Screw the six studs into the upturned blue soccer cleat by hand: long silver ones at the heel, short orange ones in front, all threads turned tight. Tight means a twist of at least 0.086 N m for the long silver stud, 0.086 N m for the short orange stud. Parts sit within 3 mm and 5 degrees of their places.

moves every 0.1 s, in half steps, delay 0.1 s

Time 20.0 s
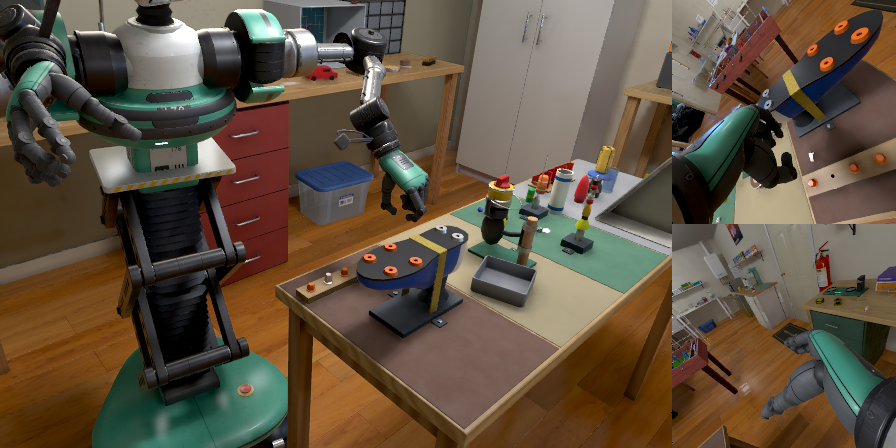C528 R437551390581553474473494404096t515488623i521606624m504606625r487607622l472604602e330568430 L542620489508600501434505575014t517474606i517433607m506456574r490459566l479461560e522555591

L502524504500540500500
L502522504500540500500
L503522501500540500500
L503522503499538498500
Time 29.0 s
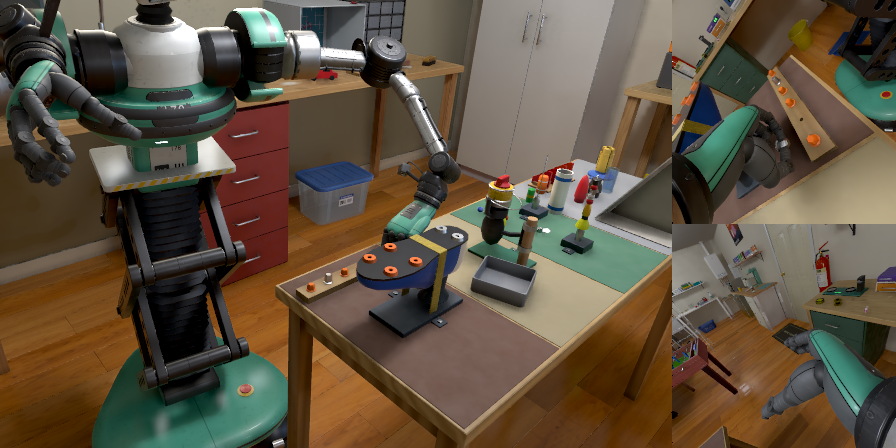C528 R437551390581553474473494404096t515488623i521606624m504606625r487607622l472604602e330567431 L543646491505600493580500561003t518466606i519442608m506455563r490457556l478458551e532558572

L489498490500480500500
L482500484500470500500
L477500480500466500500
L475500479499464498500
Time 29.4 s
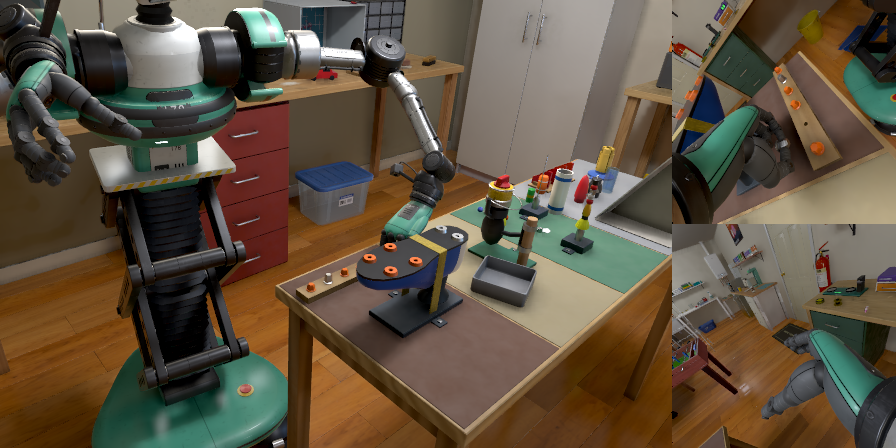C528 R437551390581553474473494404096t515488623i521606624m504606625r487607622l472604602e330567431 L541646489506600494569500572003t518466606i519442608m506455563r490457556l478458551e531557574

L473498475499462498500
L470498474500462500500
L470498474500462500500
L470498474500462500500
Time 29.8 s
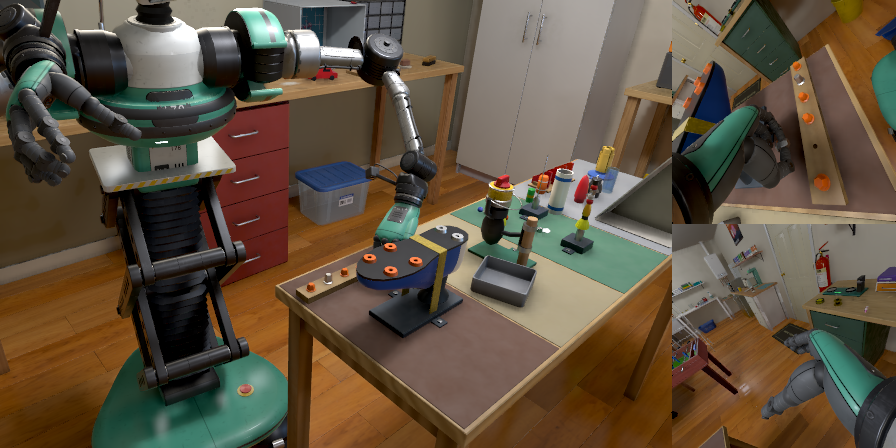C528 R437551390581553474473494404096t515488623i521606624m504606625r487607622l472604602e330567431 L536646484508600496550500586003t518466606i519442608m506455563r490457556l478458551e531557576

L470498474500462500500
L469498472500462500500
L469498472498462501500
L470498474498462501500
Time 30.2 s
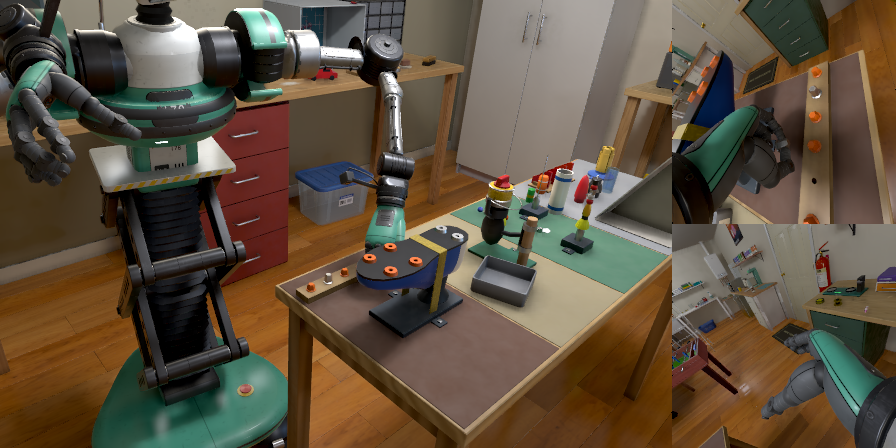C528 R437551390581553474473494404096t515488623i521606624m504606625r487607622l472604602e330567431 L529646478509600499522499597003t518466606i519442608m506455563r490457556l478458551e531558575

L470498474500462500500
L471500471500462500500
L473498471499462498500
L472498473500462500500e512508459
